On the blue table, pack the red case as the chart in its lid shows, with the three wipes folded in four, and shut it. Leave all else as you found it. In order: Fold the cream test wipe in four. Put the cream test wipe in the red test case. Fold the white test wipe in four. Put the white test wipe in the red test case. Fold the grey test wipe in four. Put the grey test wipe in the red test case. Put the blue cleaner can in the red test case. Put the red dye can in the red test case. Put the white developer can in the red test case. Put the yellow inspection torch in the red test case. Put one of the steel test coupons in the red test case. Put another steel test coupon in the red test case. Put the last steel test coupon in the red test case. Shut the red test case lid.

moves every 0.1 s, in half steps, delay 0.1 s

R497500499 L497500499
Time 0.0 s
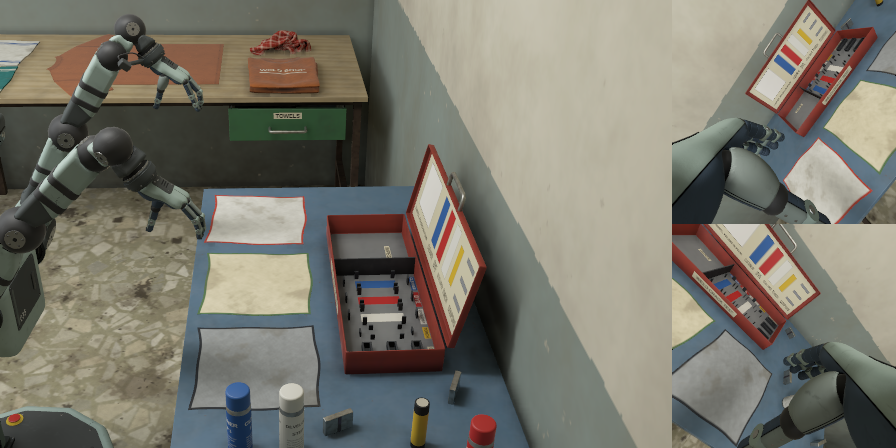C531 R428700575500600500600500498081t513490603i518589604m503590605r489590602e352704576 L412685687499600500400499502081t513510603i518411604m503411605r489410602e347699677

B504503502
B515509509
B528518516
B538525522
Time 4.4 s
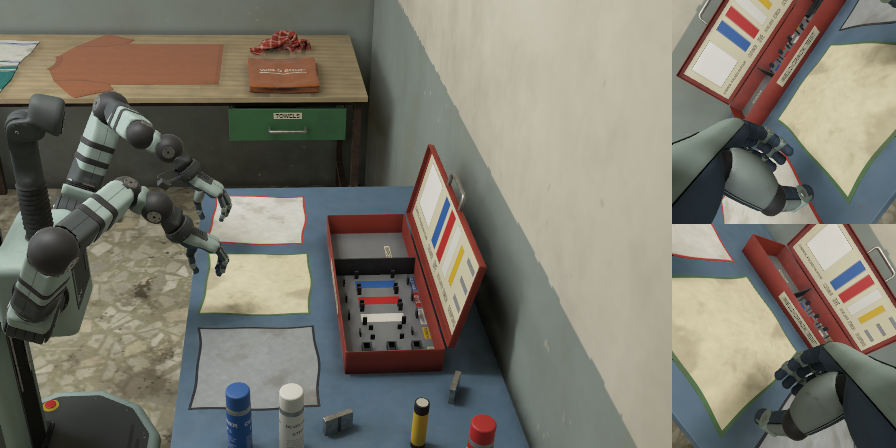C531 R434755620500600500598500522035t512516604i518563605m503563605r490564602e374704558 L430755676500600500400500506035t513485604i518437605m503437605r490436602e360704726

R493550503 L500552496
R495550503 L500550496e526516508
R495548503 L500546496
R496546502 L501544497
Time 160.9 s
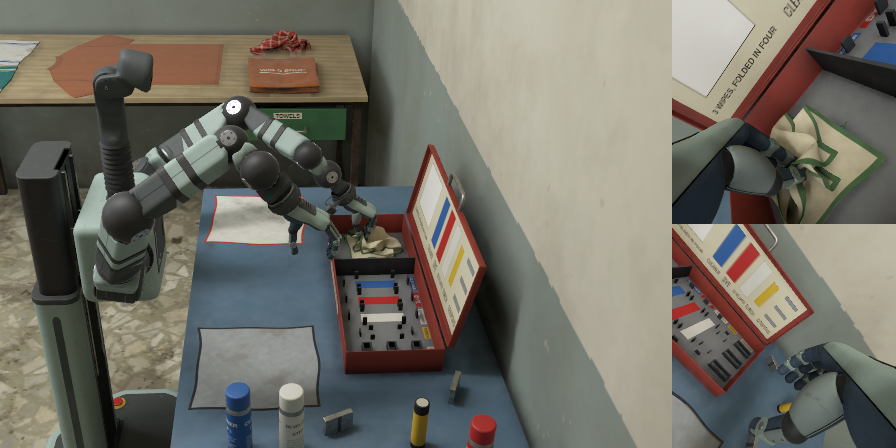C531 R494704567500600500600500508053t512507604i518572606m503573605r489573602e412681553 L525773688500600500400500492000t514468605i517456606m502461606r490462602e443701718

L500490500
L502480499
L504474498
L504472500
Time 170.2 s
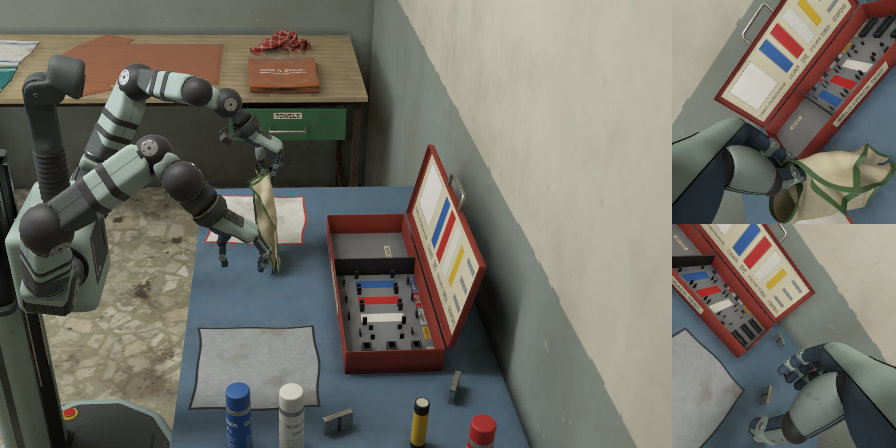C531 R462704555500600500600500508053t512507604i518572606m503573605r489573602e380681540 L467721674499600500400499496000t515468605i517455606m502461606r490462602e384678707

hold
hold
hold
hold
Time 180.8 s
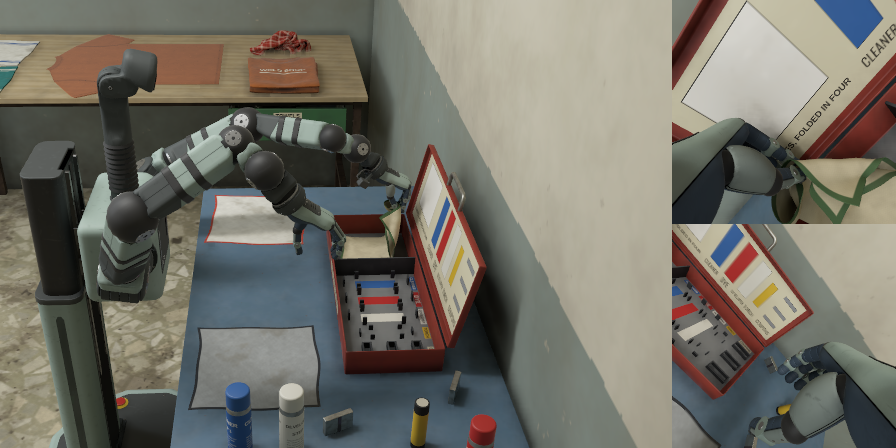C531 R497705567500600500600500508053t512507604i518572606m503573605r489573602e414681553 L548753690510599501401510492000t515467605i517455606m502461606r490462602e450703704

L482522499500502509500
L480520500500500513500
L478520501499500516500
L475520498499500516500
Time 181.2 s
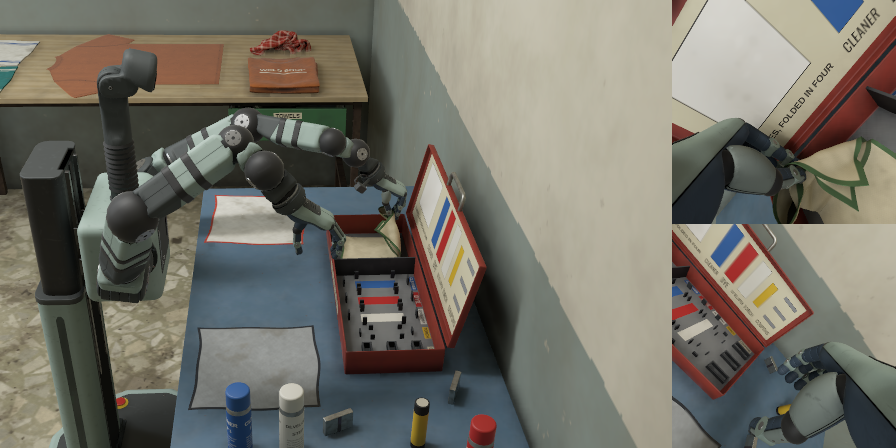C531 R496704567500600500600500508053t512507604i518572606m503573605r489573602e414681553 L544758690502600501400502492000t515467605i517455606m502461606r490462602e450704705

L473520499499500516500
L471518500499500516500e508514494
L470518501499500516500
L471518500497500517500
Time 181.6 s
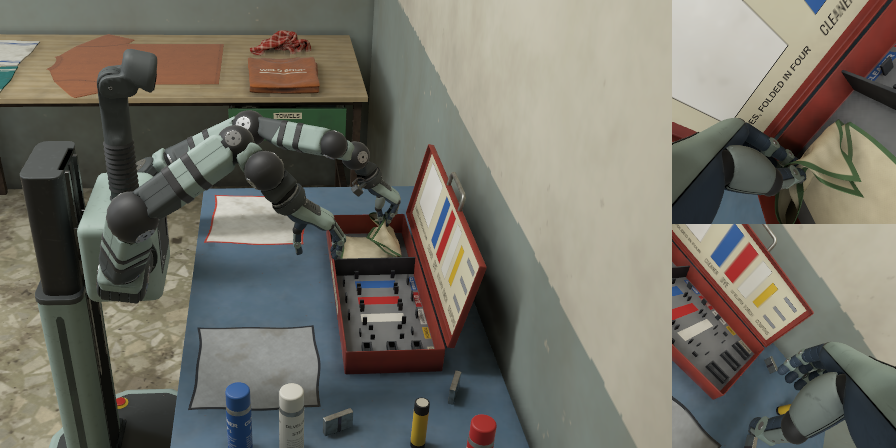C531 R496705567500600500600500508053t512507604i518572606m503573605r489573602e414681553 L538763689490599499401490492000t515467605i517455606m502461606r490462602e451705704

L471516500499500516500
L471516500500500515500
L473514499500500513500
L473514499498500514500
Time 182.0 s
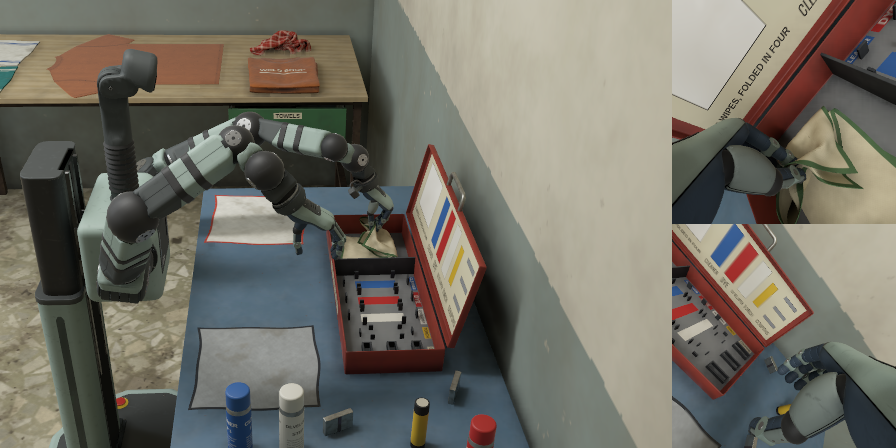C531 R497704567500600500600500508053t512507604i518572606m503573605r489573602e414681553 L532767689478598499403478492000t515467605i517455606m502461606r490462602e451706703

L476514500499500512500
L476512500499500512500
L476510500499500512500
L478508499500500509500
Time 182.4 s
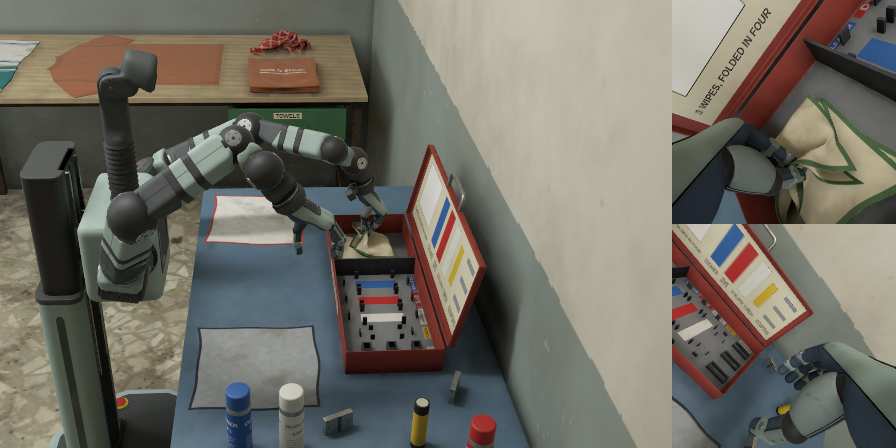C531 R497704567500600500600500508053t512507604i518572606m503573605r489573602e414681553 L527769688469595498405469493000t515467605i517455606m502461606r490462602e451706703

L479508498500500509500
L482506499500500509500
L487504501
hold
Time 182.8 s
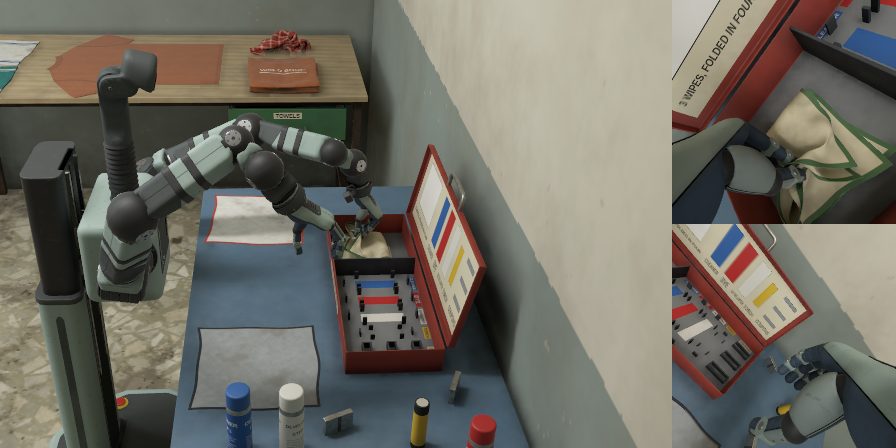C531 R497704567500600500600500508053t512507604i518572606m503573605r489573602e414681553 L523771688463593498408463493000t515467605i517455606m502461606r490462602e451706702

hold
hold
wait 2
L496502500499500494500
L494504496500500485500
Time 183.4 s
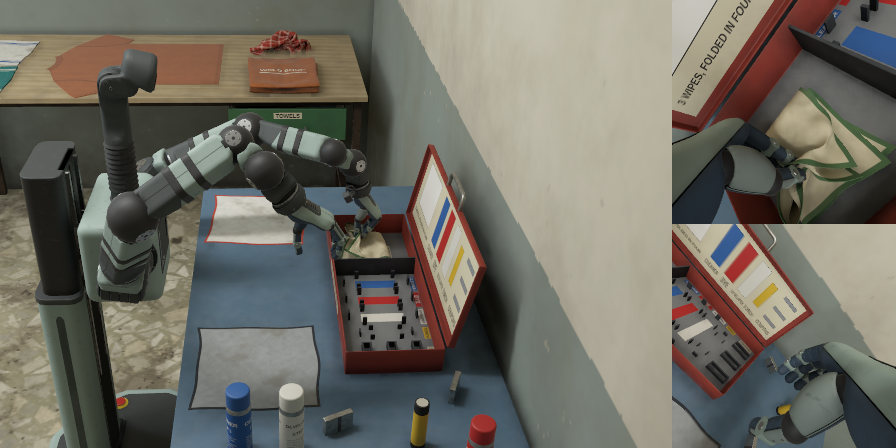C531 R497705567500600500600500508053t512507604i518572606m503573605r489573602e414681553 L523771688463593498408463493000t515467605i517455606m502461606r490462602e451706702

L491502495501500478500
L490502493502500475500
L490504492501500473500
L491504491500500476500
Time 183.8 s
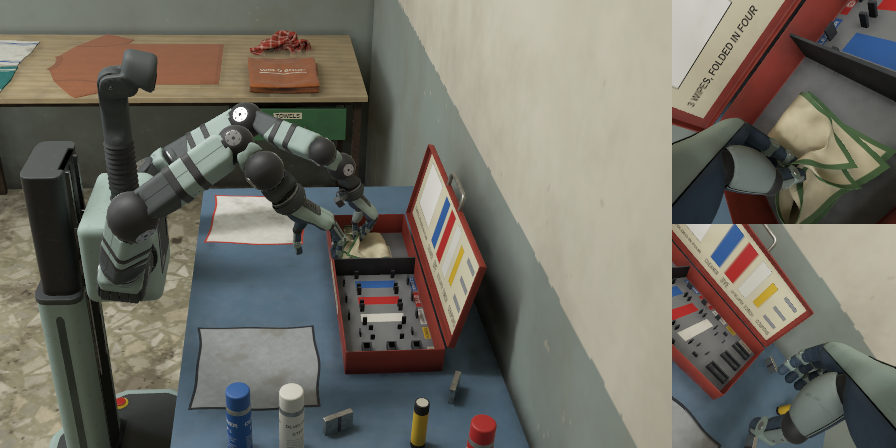C531 R496704567500600500600500508053t512507604i518572606m503573605r489573602e414681553 L522772687477597498403477492000t515467605i517455606m502461606r490462602e448702712

L492504493501500478500
L493504494501500482500
L495500498499500489500
hold
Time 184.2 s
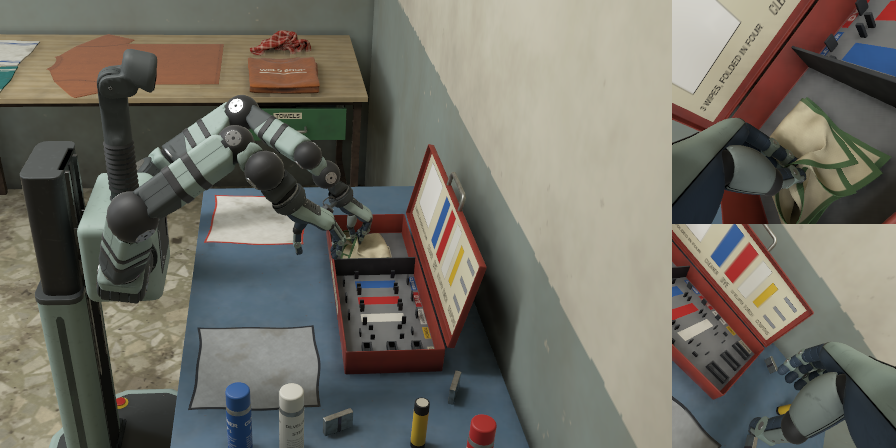C531 R497704567500600500600500508053t512507604i518572606m503573605r489573602e414681553 L521774685493600499401493492000t515467605i517455606m502461606r490462602e445701719

hold
hold
Lt497504499i500496501m500495500r500495500
Lt496511501
Lt495514501i500496501
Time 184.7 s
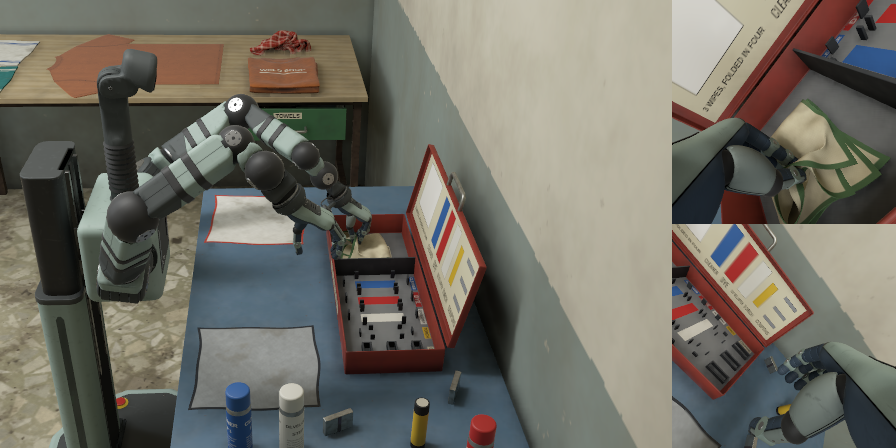C531 R497705567500600500600500508053t512507604i518572606m503573605r489573602e414681553 L521774685495600499400495492000t514469605i517454606m502459606r490460602e444701719

Lt496516501i500496501m501495500r501495500
Lt497514500i500496501m501495500r501495500
Lt497514499i500496501m501495500
Lt497514499i500496501m501495500r501494501
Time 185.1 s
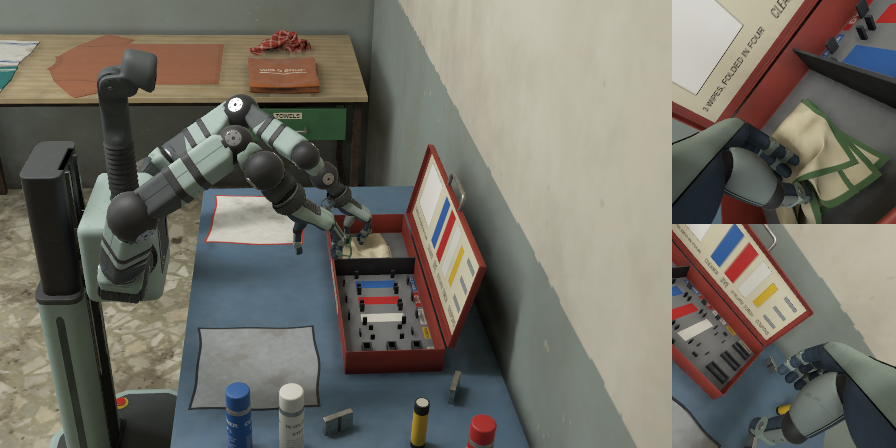C531 R497704567500600500600500508053t512507604i518572606m503573605r489573602e414681553 L521774685495600499400495492022t509486606i517449608m503453605r490454602e444701719

Lt498510498i500496500m501495499r500494501
Li500496501m501495500r500494501
Li500496500m500495500r500494501
Lt500500499i500496500m500494500r500494500
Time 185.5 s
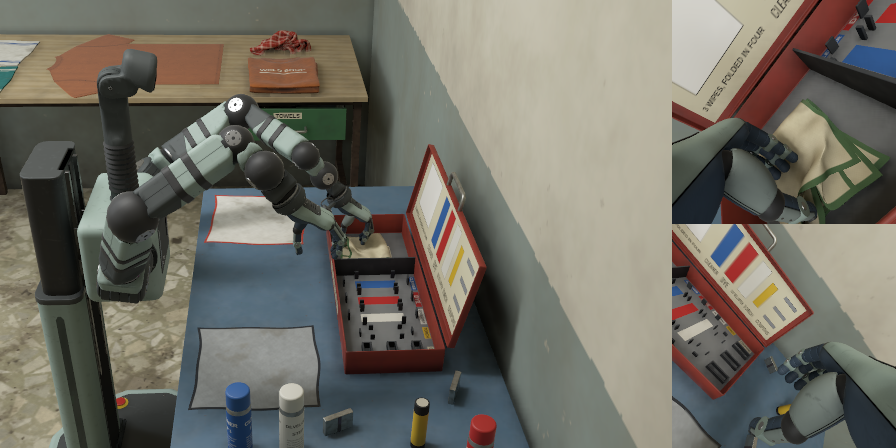C531 R497704567500600500600500508053t512507604i518572606m503573605r489573602e414681553 L521774685495600499400495492039t507497604i517445608m504447605r491447603e444701719

Li500496500m500494500r500494500
L498498501i501496500m500493501r499494500
L498490501i501496500m500493501r499493500
L498482501501500497500i501496500m500493501r499493500
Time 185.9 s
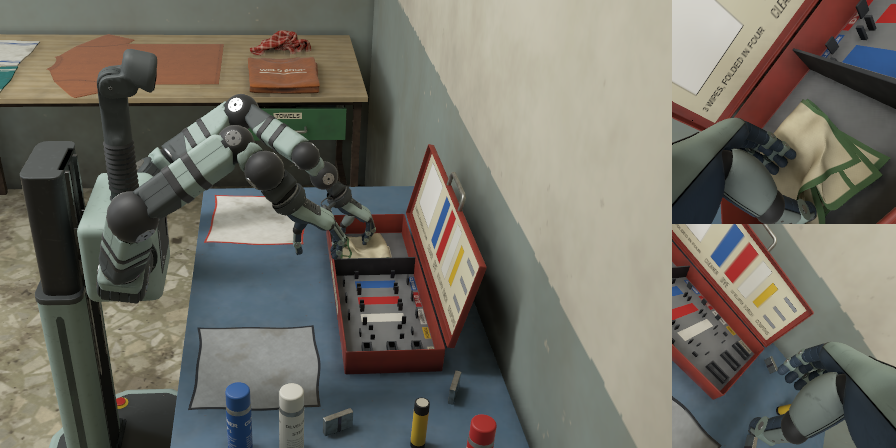C531 R497704567500600500600500508053t512507604i518572606m503573605r489573602e414681553 L521774685495600499400495492044t507496604i518440608m504440606r490440603e444701719

L497476499m500493500r500493500
L497472499500500496500m500493500r500493500e498496501
L498470501500498496500m500493500r500493500
L499472503501498497500m500493499r500493499
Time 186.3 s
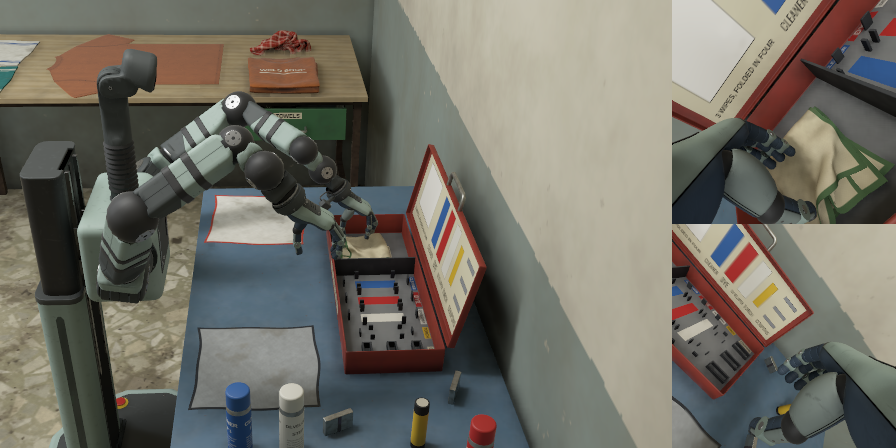C531 R496704567500600500600500508053t512507604i518572606m503573605r489573602e414681553 L521768684498600499400498492050t507497604i518437608m504431606r490431603e443699719

L500474500501500497500m500493499r500493499
L498480501501500497500
L498488501501500497500
hold
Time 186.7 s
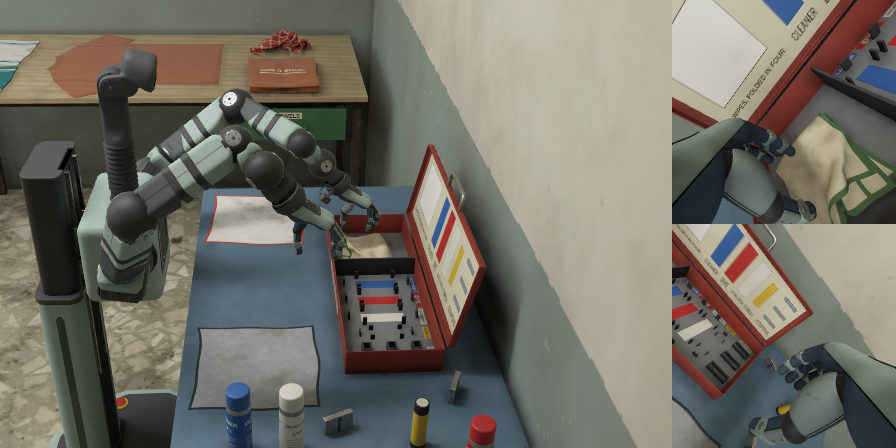C531 R497704567500600500600500508053t512507604i518572606m503573605r489573602e414681553 L522763684500600500400500491054t507497604i518437608m504424605r490424602e442697719

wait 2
L498504505t506496501i499492497m500505500r500505500
L499510507t506497501i499491497r500504500
L502512508m500504500
L502514508
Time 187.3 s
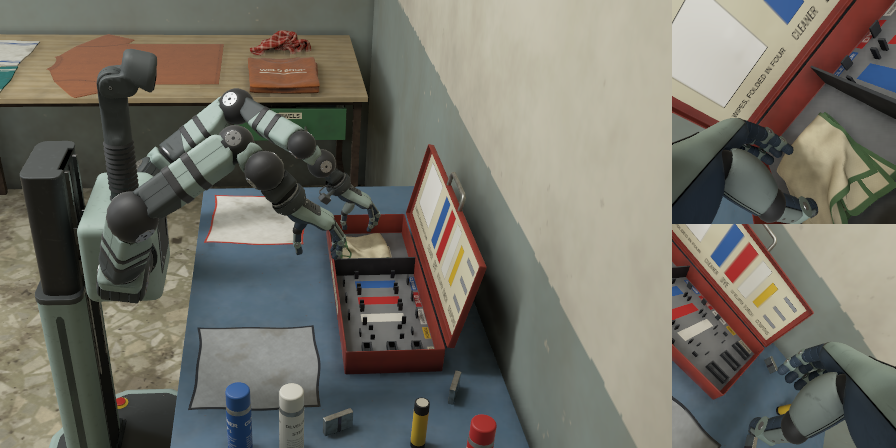C531 R496704567500600500600500508053t512507604i518572606m503573605r489573602e414681553 L522764685500600500400500492053t511494604i518432606m504427605r490427602e442697719

L502514508
L501516506
L500516504500502500500
L499518503
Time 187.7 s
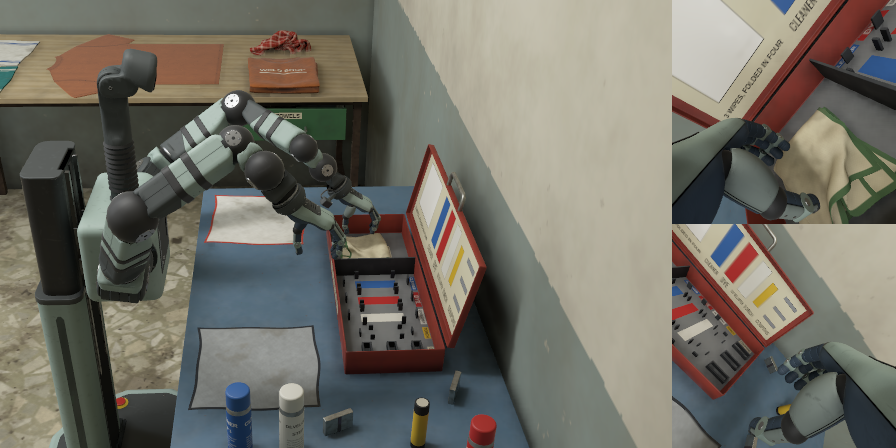C531 R497704567500600500600500508053t512507604i518572606m503573605r489573602e414681553 L523768686500600500400500492053t513494605i517428605m504428605r490427602e443699720

L499518503
L498520501
L497522497
L497522495
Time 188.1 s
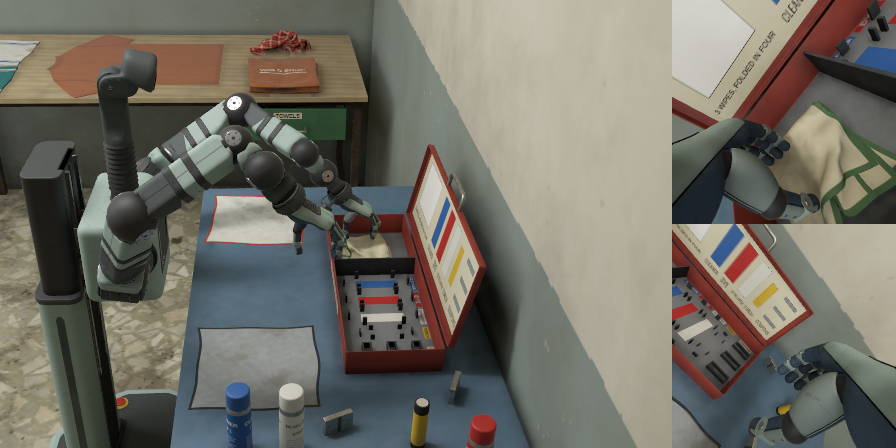C531 R497704567500600500600500508053t512507604i518572606m503573605r489573602e414681553 L523772687500600500400500492053t513494605i517428605m504428605r490427602e444700721

L498516490
L496512486
L496508482
L498504481
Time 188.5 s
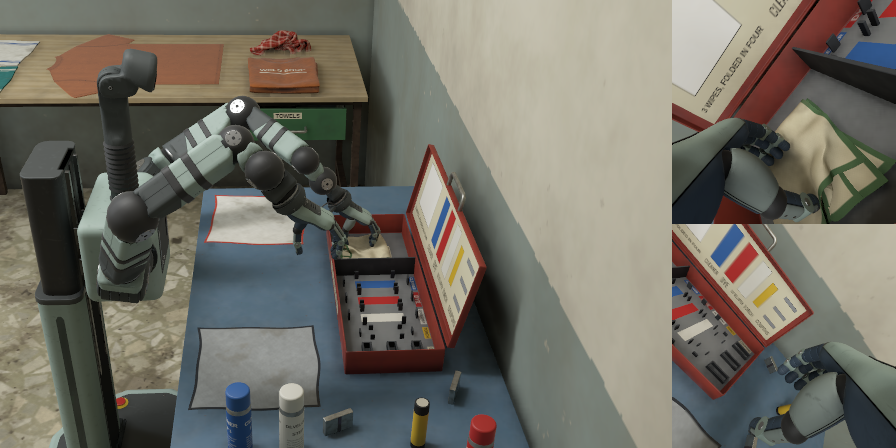C531 R497704567500600500600500508053t512507604i518572606m503573605r489573602e414681553 L523776684500600500400500493053t513494605i517428605m504428605r490427602e445702719

L499492487
L499480494
L499472498
L498470501
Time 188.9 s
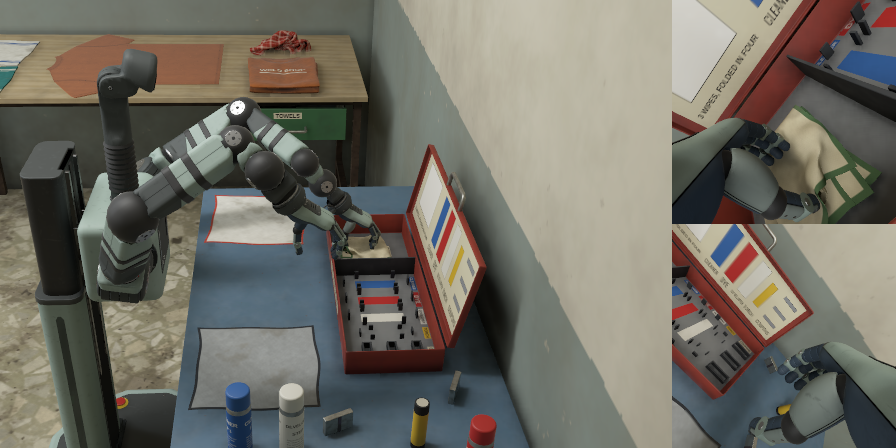C531 R497705567500600500600500508053t512507604i518572606m503573605r489573602e414681553 L523775681500600500400500492053t513494605i517428605m504428605r490427602e446701717

L496470502
L496474502
L495476504
L495476504
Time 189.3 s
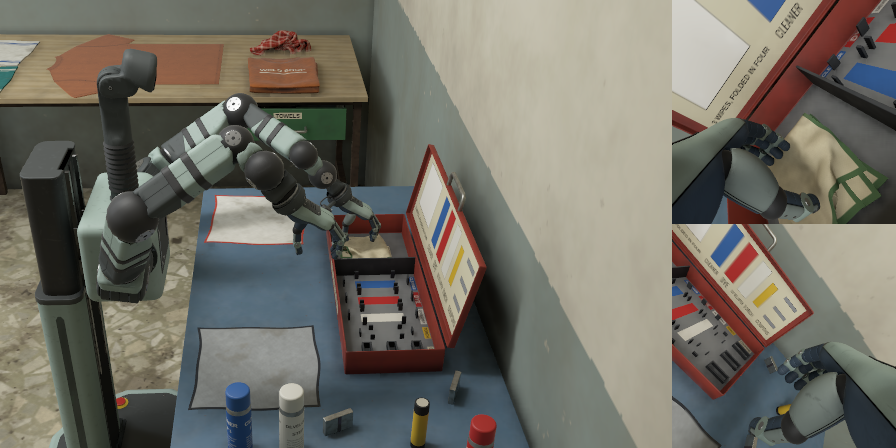C531 R496704567500600500600500508053t512507604i518572606m503573605r489573602e414681553 L523769681500600500400500493053t513494605i517428605m504428605r490427602e444699716

L495476503
L495476503
L494476505
L492478506
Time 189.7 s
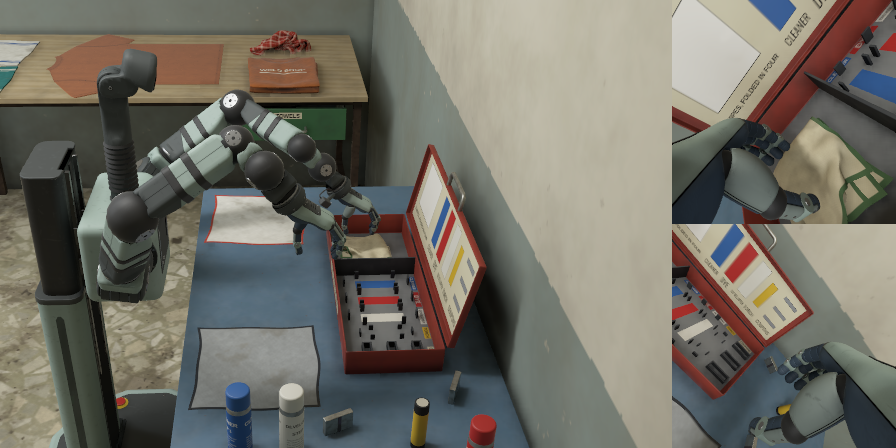C531 R497704567500600500600500508053t512507604i518572606m503573605r489573602e414681553 L522764682500600500400500493053t513494605i517428605m504428605r490427602e442696716

L492480506
L494480505
L494482505e498500505
L492482506
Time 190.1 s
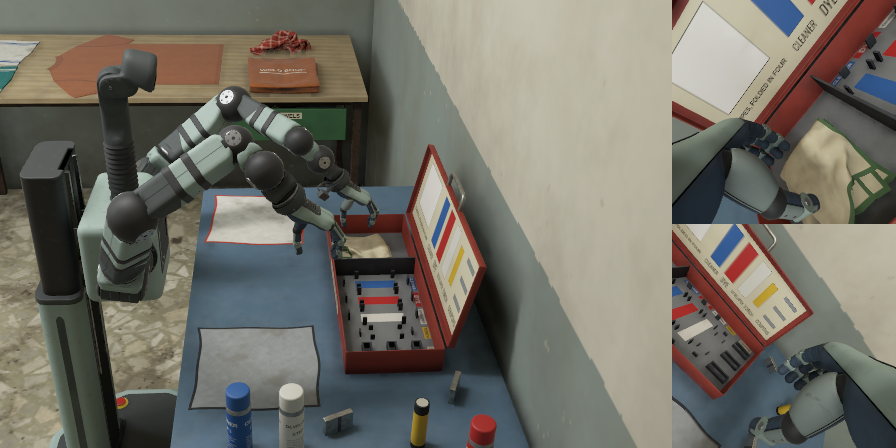C531 R497704567500600500600500508053t512507604i518572606m503573605r489573602e414681553 L521760683500600500400500492053t513494605i517428605m504428605r490427602e440694717

L493484508
L494484507
L494484505
L494486505
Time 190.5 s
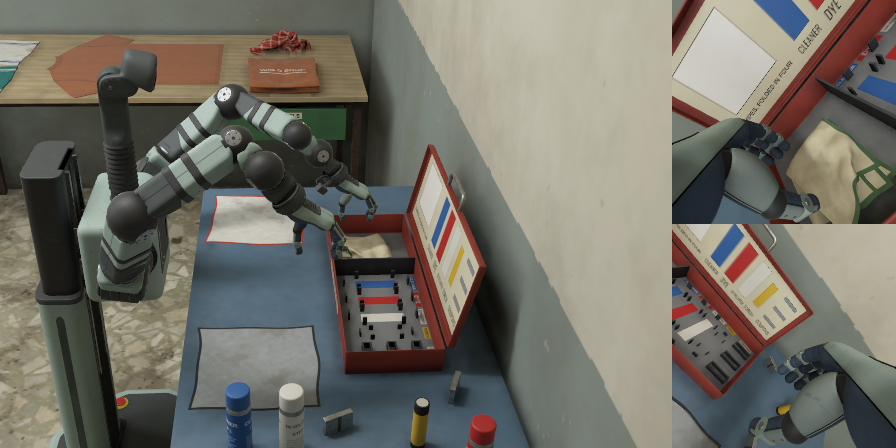C531 R497704567500600500600500508053t512507604i518572606m503573605r489573602e414681553 L520756684500600500400500493053t513494605i517428605m504428605r490427602e439693718

L495492504
hold
hold
hold
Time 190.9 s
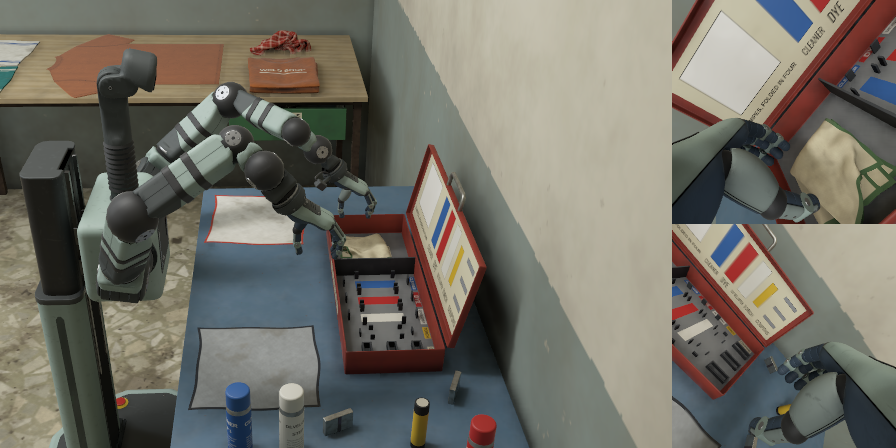C531 R497704567500600500600500508053t512507604i518572606m503573605r489573602e414681553 L519754684500600500400500492053t513494605i517428605m504428605r490427602e438692719

B496501500
B486505500
B472511501
B460515501
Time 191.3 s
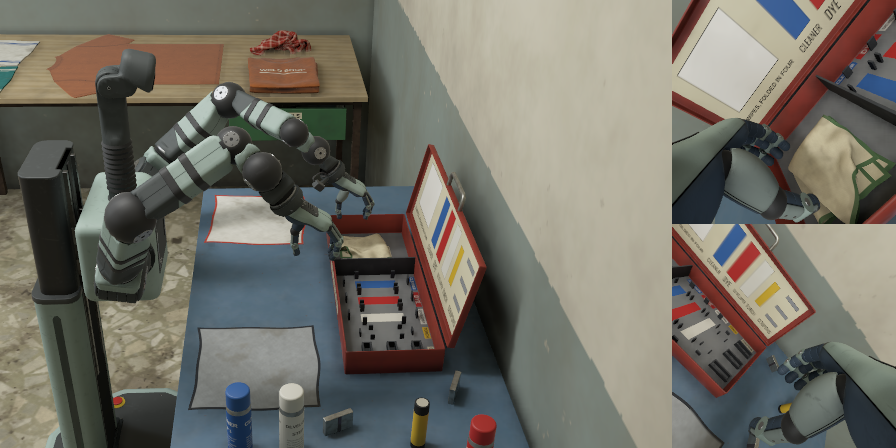C531 R494705568499600500600501508053t512507604i518572606m503573605r489573602e411681553 L516755685499600501400499493053t513494605i517428605m504428605r490427602e435692720

L487492506 B451518501
B448520501
B450519501
B456516500
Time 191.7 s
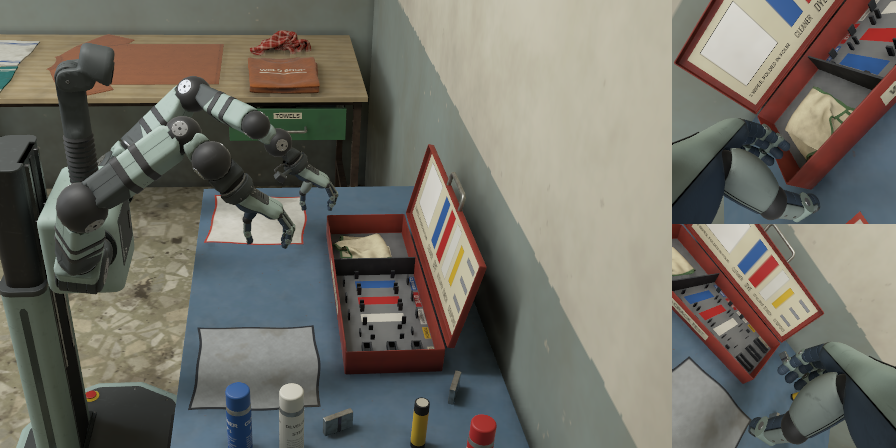C531 R469704575500600500600500509053t512507604i518572606m503573605r489573602e391681559 L492754693500600500400500492053t513494605i517428605m504428605r490427602e414692726

B467512500
B481508500
B493505500
B499509500
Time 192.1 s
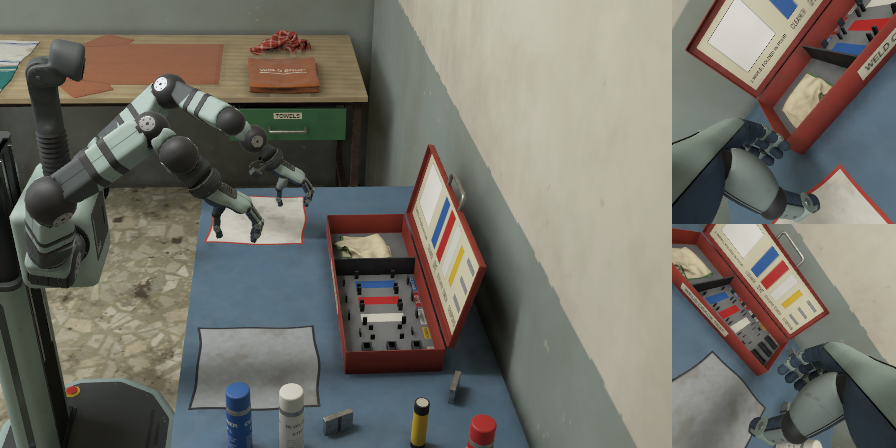C531 R457704579500600500600500509053t512507604i518572606m503573605r489573602e376681564 L479754696500600500400500492053t513494605i517428605m504428605r490427602e399693730

B499521501
B497534501
B496545501
B495553501
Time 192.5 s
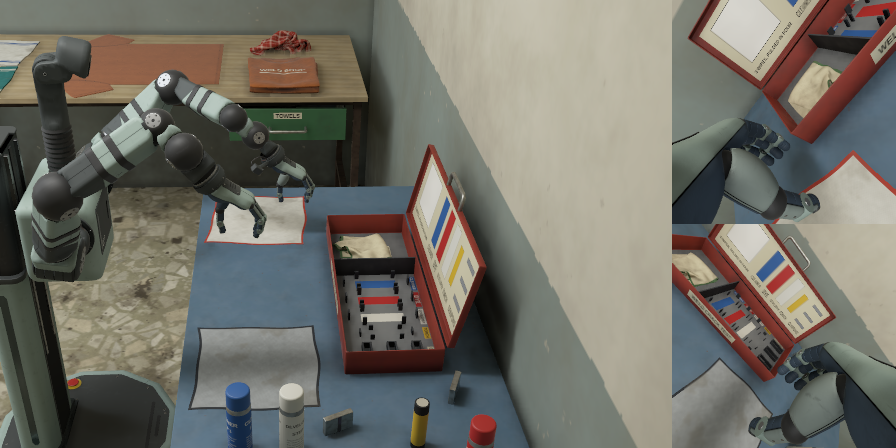C531 R457705589500600500600500509053t512507604i518572606m503573605r489573602e374681573 L479755707500600501400500492053t513494605i517428605m504428605r490427602e397693739

B494558501
B493562501
B494561500
B495558501
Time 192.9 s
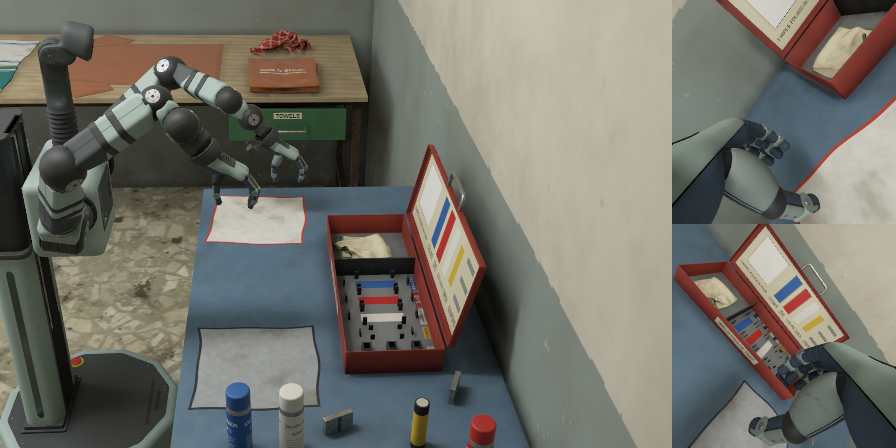C531 R452705616500600500600500509053t512507604i518572606m503573605r489573602e370681598 L473755734500600500400500492053t513494605i517428605m504428605r490427602e392692764

B495552501
B495545501
B496534500
B498523500
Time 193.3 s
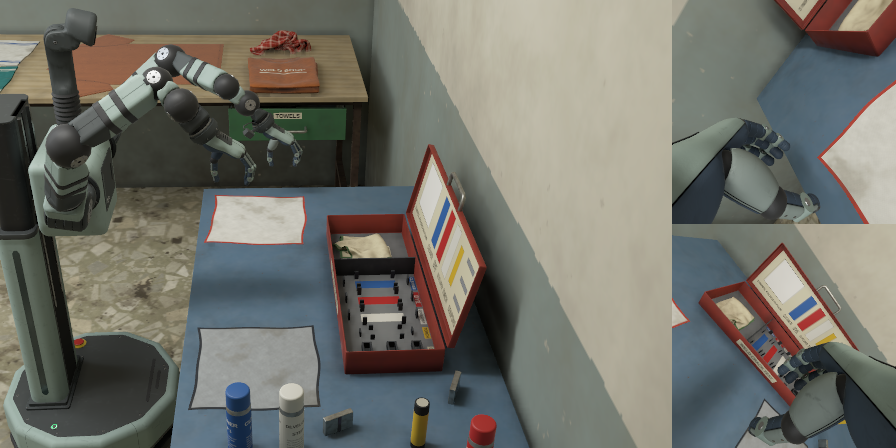C531 R447704639500600499600500509053t512507604i518572606m503573605r489573602e366681621 L469755757500600500400500491053t513494605i517428605m504428605r490427602e388692787

B499511500
hold
hold
hold
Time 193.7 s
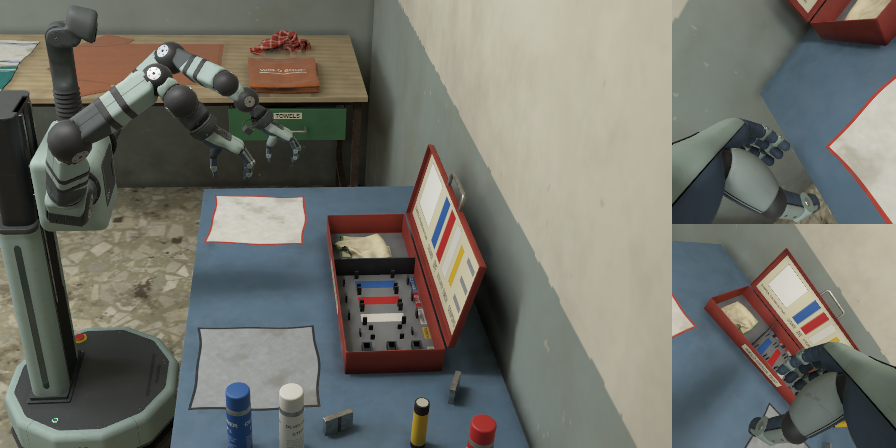C531 R447705642500600500600500509053t512507604i518572606m503573605r489573602e365681627 L468755760500600500400500491053t513494605i517428605m504428605r490427602e387692793

hold
hold
hold
hold
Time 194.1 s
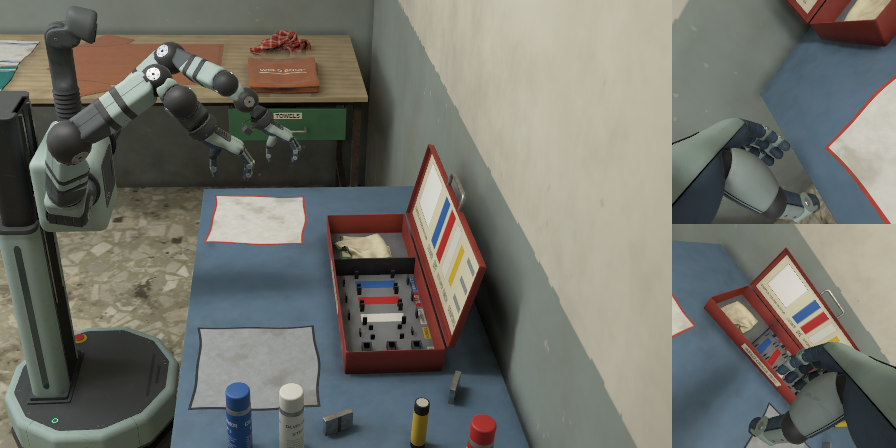C531 R447704643500600500600500509053t512507604i518572606m503573605r489573602e365681627 L468754760500600500400500491053t513494605i517428605m504428605r490427602e387692793

hold
R491506515t500503500i500498500m500497500r500497500 L487498500500502500500t500497500i500503500m500503500r500503500
R487512528500498500500t500505500i500496500m500495500r500495500 L476498496t500495500i500505500m500505500r500505500
R483514534t500505500m500495500r500495500e502510486 L471498496500502500500i500505500
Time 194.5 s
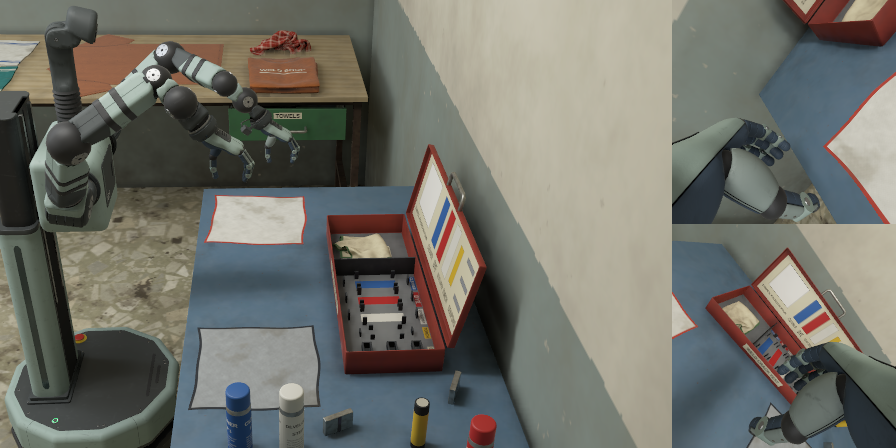C531 R446706644500600500600500509051t513508604i518571606m503571605r489571602e364681627 L467755759500600500400500492051t513493605i517429605m504429605r490428602e386692794

R483516534t500505500i500496500m500495500r500495500e504512485 L470498496500504500500t500495500i500505500m500505500r500505500
R486520535500498500500t500501500i500500499m500499500 L469500495499504498500t500498500i500502500m500501500
R485524538t500509499i500495499m500497499 L469500495499504498500t500490499i500505500m500502500
R482526542500498500500t500501500i500498500m500499500 L467500495500504500500t500499500i500501500
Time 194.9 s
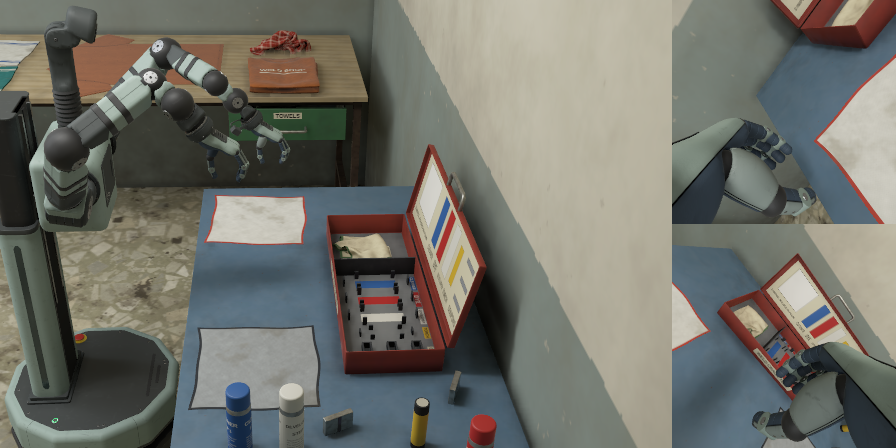C531 R443710652500600500599500511042t513512604i518568605m503567606r489566602e364683623 L460755758500600500400500495041t513488605i517434605m504434605r490434602e383691797

R482526542502496499500t500504499i500497500m500498499 L466500494500504500500t500495500i500504500m500502500
R482526542t500497500m500499500 L465500492500506500500t500503500i500499500m500501500
R482530542500498500500 L465500492500506500500
R483532543 L464502494500506500500
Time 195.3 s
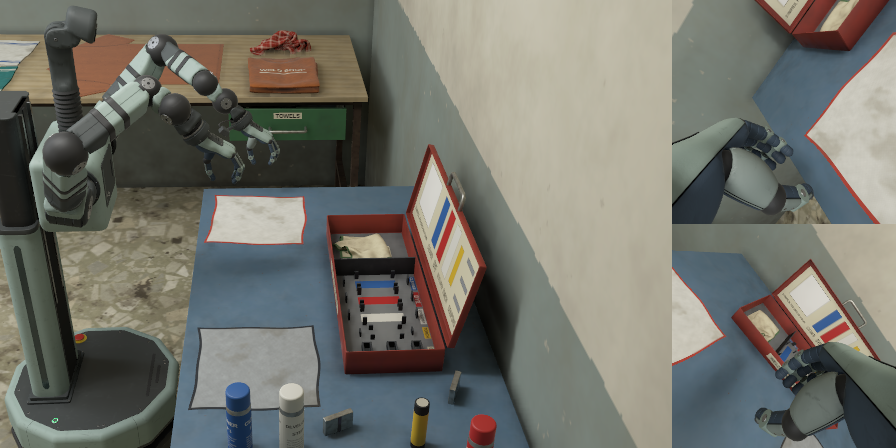C531 R439716661500600500599500513037t513515604i517565605m503565605r489566602e364685621 L453755756501600500400501499036t513484604i517437605m504435605r490434602e380689800

R483534543500496500500 L464502494
R482536542 L466502494500504500500
R482540542m500501500 L466502494500506500500
R484540541502496499500 L466502494498506501500
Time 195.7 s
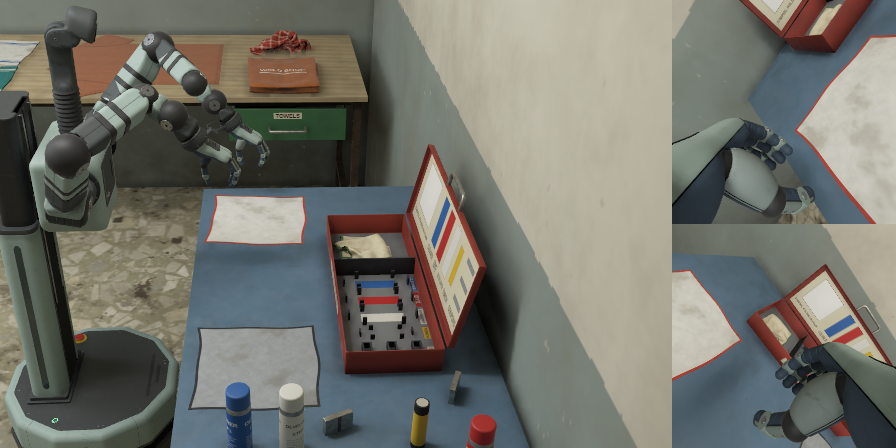C531 R436725670500600500599500515038t513514604i517564605m503564605r489566602e365685621 L446756755501600500400501502039t513486604i517435605m504435605r490434602e377688803

R483540539 L467504495500506500500
R484542536500498500500 L469504495500506500500
R484544536500498500500 L469504495500506500500
R486544535500496500500 L471504496500506500500
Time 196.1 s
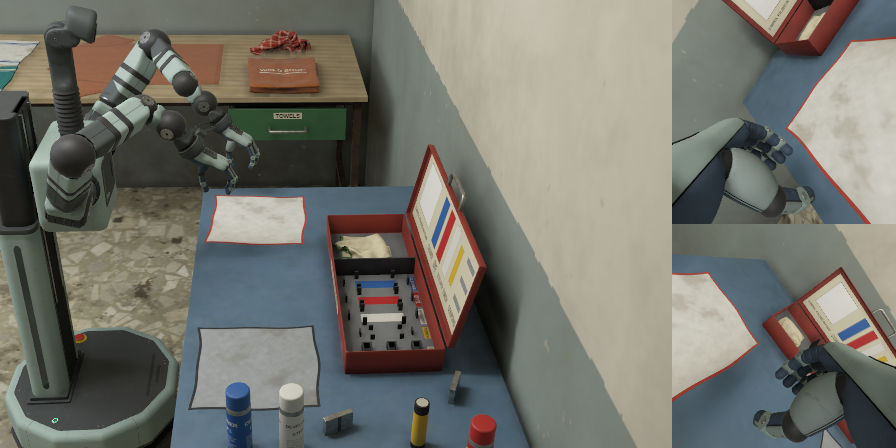C531 R433734678501600500599499517039t513514604i517564605m503565605r489566602e367686621 L439756753501600500400501507039t513486604i517435605m504435605r490434602e374687805

R486544533e526506508 L474504497e497506512
R487544530i500501500e536514507 L477508498500502500500
R488546527e537514509 L477514498
R488548527e531506514 L479518497
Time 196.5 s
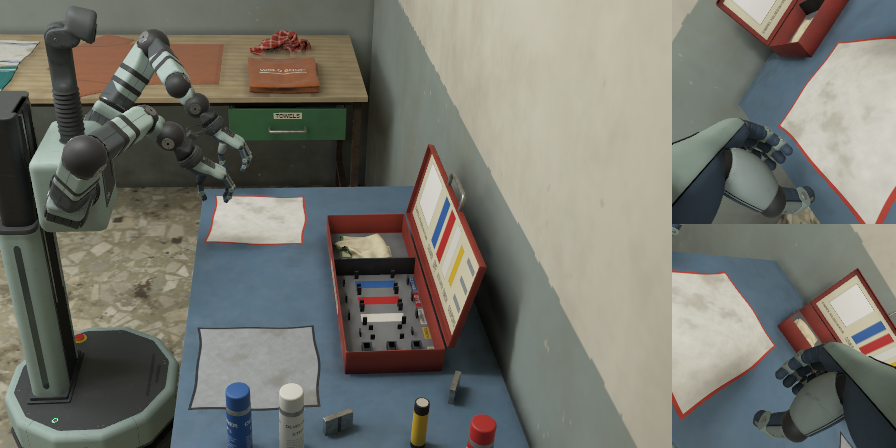C531 R430745686501600500598500518039t513514604i517565605m503565605r489566602e373687623 L434758753501600500400501510039t513486604i517435605m504435605r490434602e372688807

R488548526e528502518 L479520497
R488548526 L479524498
R490546522 L481526498
R491546519 L484528499
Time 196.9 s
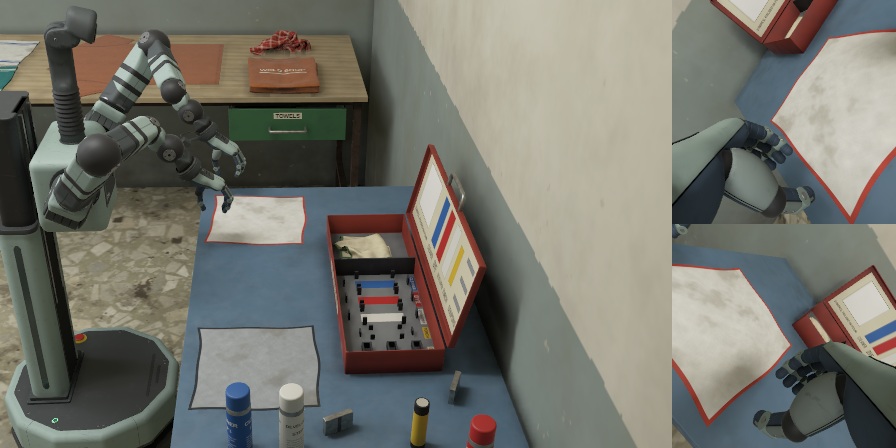C531 R428755691501600500598499518039t513514604i518565605m503565605r489566602e379688627 L429763752501600500400501510039t513486604i517435605m504435605r490434602e373688808

R491546519 L484530499
R492544517 L486530498
R494542516 L486528498
R493540514 L488526499
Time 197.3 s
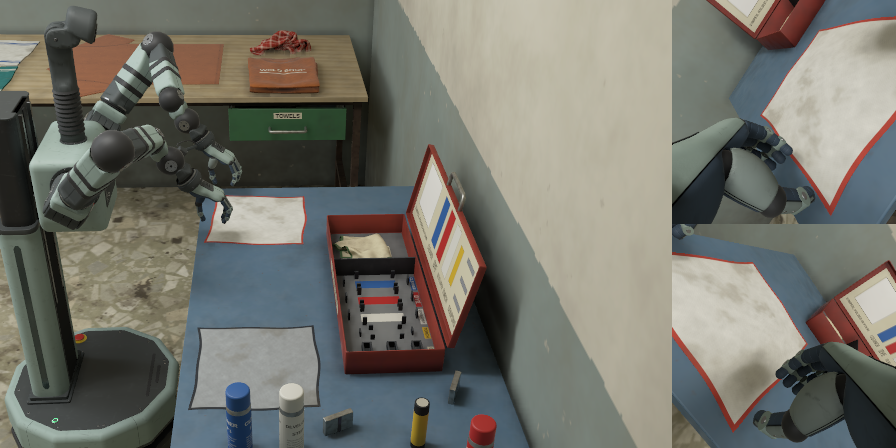C531 R427766695501600500598499518039t513514604i518565605m503565605r489566602e385688633 L426770752501600500400501510039t513486604i517435605m504435605r490434602e375690807

R494536511 L490524498
R493534510 L491522500
R494530507 L491520500
R496518506 L493512499
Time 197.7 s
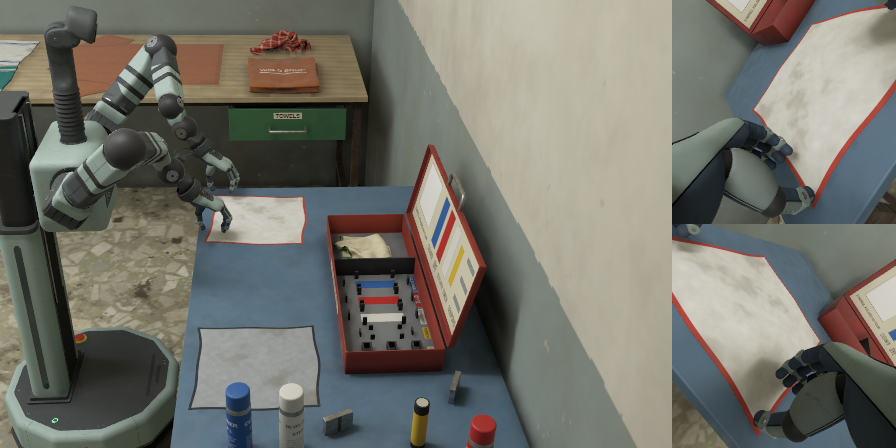C531 R426774698501600500598499518039t513514604i518565605m503565605r489566602e390690638 L425775751501600500400501510039t513486604i517435605m504435605r490434602e377691806

L497502499
hold
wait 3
R500498500 L500498500
hold
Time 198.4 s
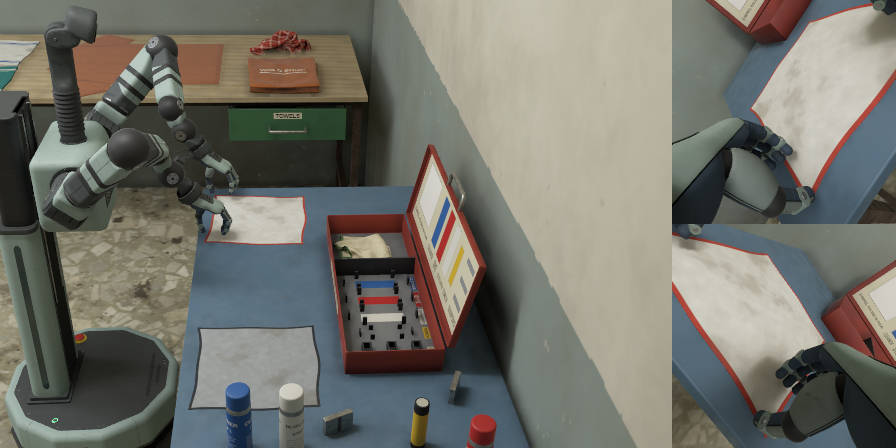C531 R426775698501600500598499518039t513514604i518565605m503565605r489566602e392690640 L424776751501600500400501510039t513486604i517435605m504435605r490434602e378691806

L499500498
hold
hold
R499500498
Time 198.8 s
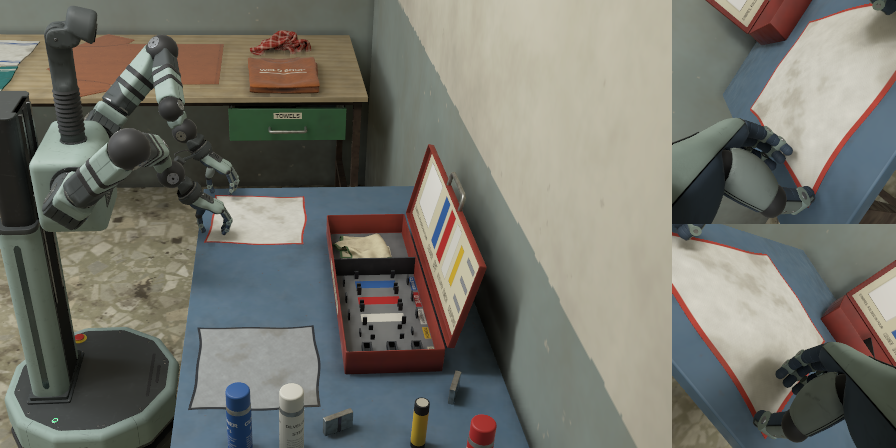C531 R426775698501600500598499518039t513514604i518565605m503565605r489566602e392690640 L425777751501600500400501510039t513486604i517435605m504435605r490434602e378691805

R498508496 L498506496
R497514495 L497512495
R499518494 L499516494
R499518494501502502500 L498514492
